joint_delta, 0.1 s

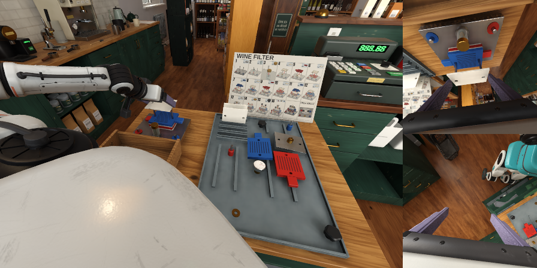R joints 170 54 -141 83 126 -115 17, 360 -421 419, 0 0 -100, 0 100 0, 128. L joints 74 122 -88 121 51 -44 61, 339 665 143, 55 47 -69, -65 76 0, 109. Torso joints 388. Base. Head 54 41. Camera 119 68 505, 44 61 -66, 81 -59 0

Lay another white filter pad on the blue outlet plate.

L501501498503495499504490 B500500500
